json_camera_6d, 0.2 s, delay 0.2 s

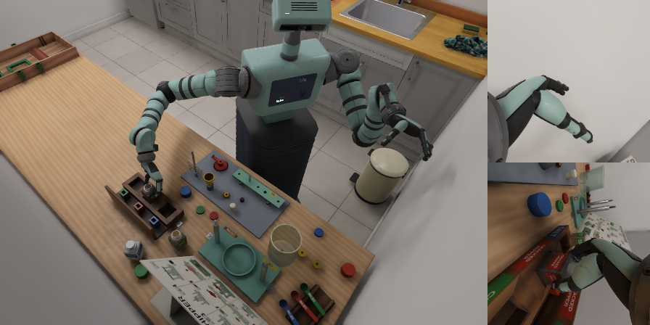R -348 106 1113, -37 84 39, 77 51 -39, 41, tips 13 11 105, 18 64 106, 4 64 105. L 409 -35 753, -48 75 -45, -87 -32 38, 81, tips 13 10 103, 18 -89 104, 3 -89 105. Base. Camera 1896, 2 -63 -78
{"right": {"position": [-0.348, 0.106, 1.113], "rotation": [0.527, -0.157, 0.835, 0.765, 0.515, -0.387], "gripper": 0.041, "thumb": [0.013, 0.011, 0.105], "index": [0.018, 0.064, 0.106], "middle": [0.004, 0.064, 0.105]}, "left": {"position": [0.409, -0.035, 0.753], "rotation": [-0.141, -0.571, -0.809, -0.867, -0.323, 0.379], "gripper": 0.081, "thumb": [0.013, 0.010, 0.103], "index": [0.018, -0.089, 0.104], "middle": [0.003, -0.089, 0.105]}, "base": [0.000, 0.000, 0.000]}

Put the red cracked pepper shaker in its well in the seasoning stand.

{"right": {"position": [-0.348, 0.113, 1.120], "rotation": [0.527, -0.157, 0.835, 0.766, 0.515, -0.386], "gripper": 0.026, "thumb": [0.014, 0.033, 0.101], "index": [0.018, 0.052, 0.103], "middle": [0.004, 0.054, 0.102]}, "left": {"position": [0.409, -0.035, 0.753], "rotation": [-0.141, -0.571, -0.809, -0.867, -0.323, 0.379], "gripper": 0.081, "thumb": [0.013, 0.010, 0.103], "index": [0.018, -0.089, 0.104], "middle": [0.003, -0.089, 0.105]}, "base": [0.000, 0.000, 0.000]}
